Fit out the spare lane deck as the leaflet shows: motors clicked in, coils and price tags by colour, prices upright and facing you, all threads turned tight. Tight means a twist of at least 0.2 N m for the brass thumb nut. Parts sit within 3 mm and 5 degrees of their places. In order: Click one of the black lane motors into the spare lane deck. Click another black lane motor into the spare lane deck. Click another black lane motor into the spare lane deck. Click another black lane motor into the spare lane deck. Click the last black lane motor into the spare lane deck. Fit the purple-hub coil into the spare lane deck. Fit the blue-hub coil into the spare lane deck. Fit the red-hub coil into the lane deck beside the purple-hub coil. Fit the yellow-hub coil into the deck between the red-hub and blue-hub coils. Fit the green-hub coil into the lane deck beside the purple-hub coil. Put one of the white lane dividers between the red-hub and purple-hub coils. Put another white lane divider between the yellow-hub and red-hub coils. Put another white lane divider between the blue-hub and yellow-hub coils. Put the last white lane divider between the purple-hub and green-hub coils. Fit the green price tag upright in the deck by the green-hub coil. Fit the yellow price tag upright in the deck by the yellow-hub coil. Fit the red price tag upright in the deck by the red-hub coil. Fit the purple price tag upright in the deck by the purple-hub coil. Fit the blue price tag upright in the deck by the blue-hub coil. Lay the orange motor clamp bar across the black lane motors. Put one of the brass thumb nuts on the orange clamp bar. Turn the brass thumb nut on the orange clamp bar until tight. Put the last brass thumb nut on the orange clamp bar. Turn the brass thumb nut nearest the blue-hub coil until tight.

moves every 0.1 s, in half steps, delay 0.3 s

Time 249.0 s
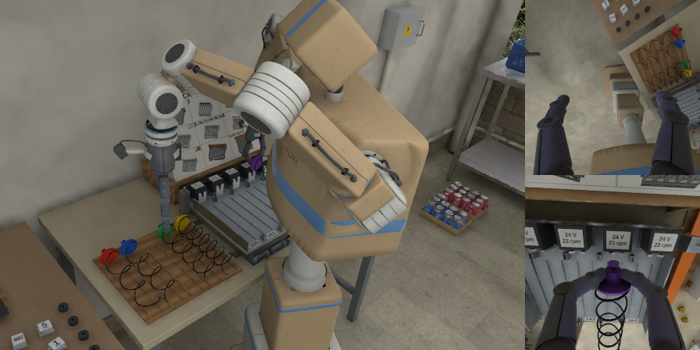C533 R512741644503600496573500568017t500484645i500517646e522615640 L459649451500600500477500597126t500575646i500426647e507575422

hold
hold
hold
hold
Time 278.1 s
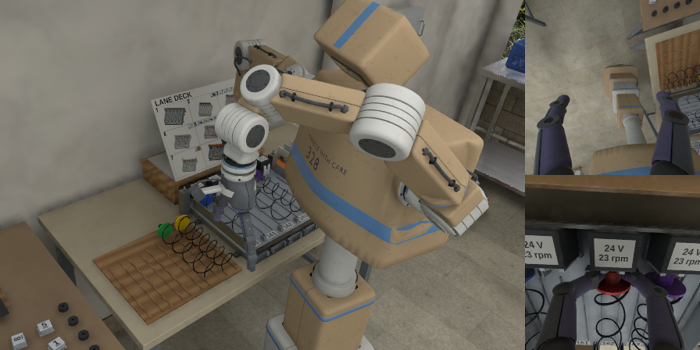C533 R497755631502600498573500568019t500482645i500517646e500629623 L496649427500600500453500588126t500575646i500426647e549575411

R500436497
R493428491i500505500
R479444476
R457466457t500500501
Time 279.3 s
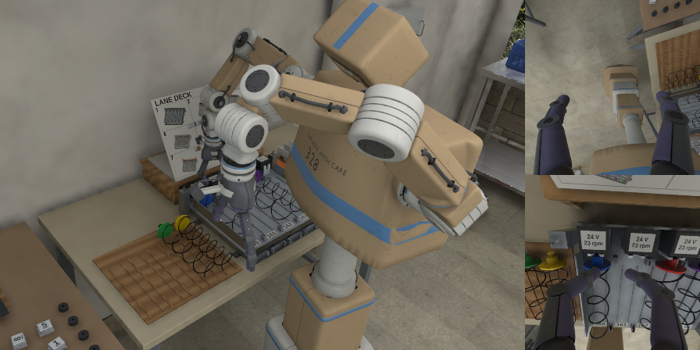C533 R470741604501600498573500568036t500474646i500526646e498626622 L495649427500600500453500588126t500575646i500426647e549575411

R442532416
R452550428501500502500e443560436
R471554452
R485546474502500503500
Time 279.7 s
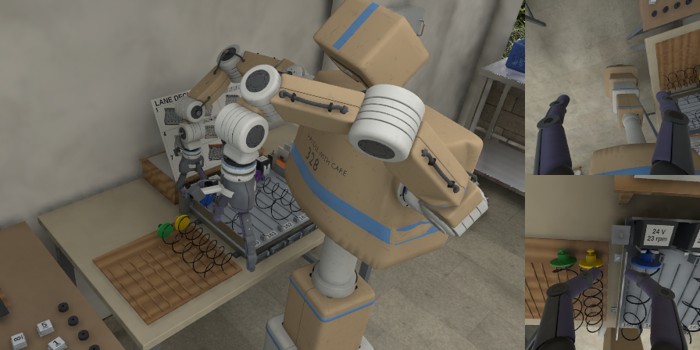C533 R455744585501600499573500568036t500474646i500526646e486638613 L495649427500600500453500588126t500575646i500426647e549575411

R499526493
hold
hold
hold
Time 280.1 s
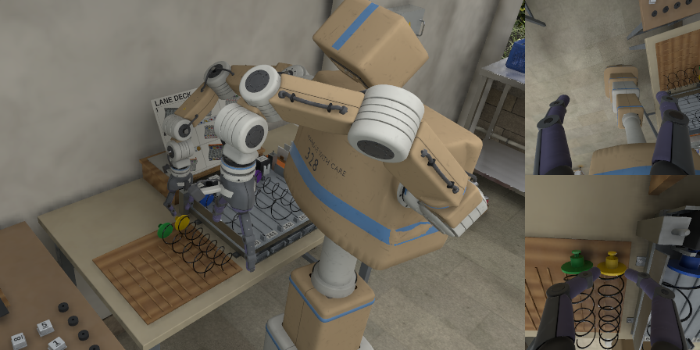C533 R450754579500600500573500568036t500474646i500526646e480646605 L495649427500600500453500588126t500575646i500426647e550575411

R501512502
R501528502
R501534502
R503528500
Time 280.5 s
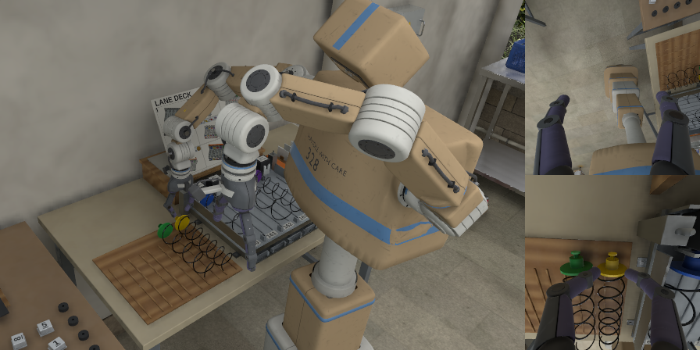C533 R450755579500600500573500568036t500474646i500526646e480646605 L496649427500600500453500588126t500575646i500426647e549575411

R504522499
R503514498
R502506499
hold
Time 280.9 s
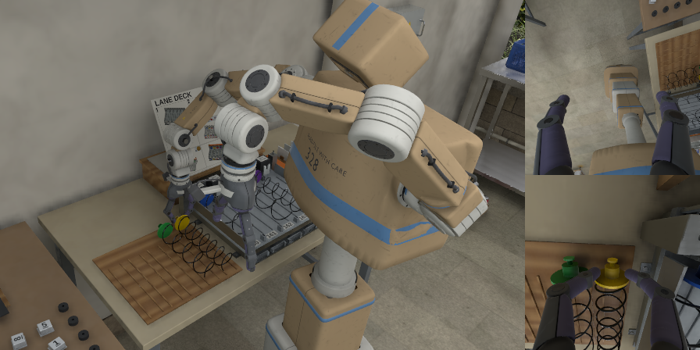C533 R450762579500600500573500568036t500474646i500526646e479650602 L495649427500600500453500588126t500575646i500426647e549575411

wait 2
R504498499t500506500i500496500
hold
Rt500506500i500496500
R502498499t500506500i500496500
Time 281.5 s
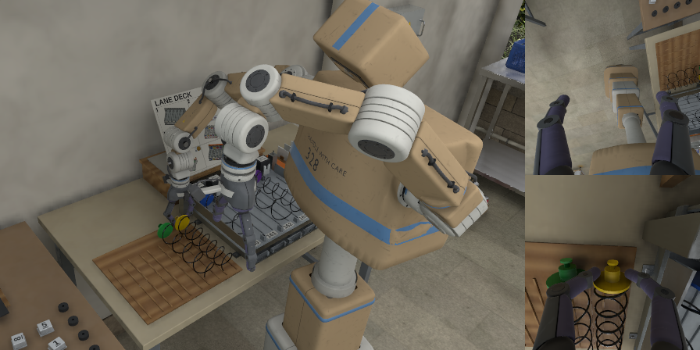C533 R450763579500600500573500568035t500475646i500526646e479651601 L495649427500600500453500588126t500575646i500426647e549575411

Rt500506500i500496500
Rt500506500i500496500
Rt500501499i500499500
Rt500514494i500479492
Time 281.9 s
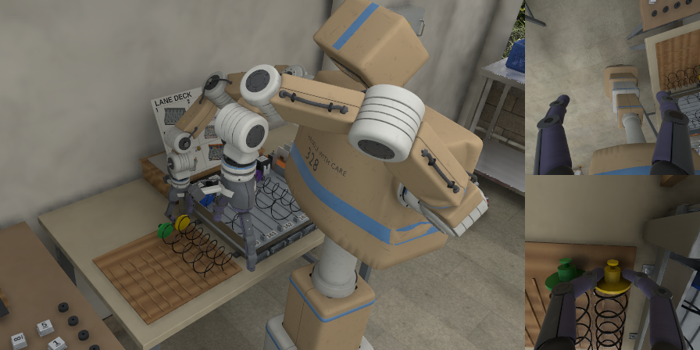C533 R450764579500600500573500568023t500482646i500521646e479652601 L495649427500600500453500588126t500575646i500426647e549575411

R503496500t500527485i500461478
R503492500t500535477i500451465
R503476500i500453467
R503454498t500534478i500453467
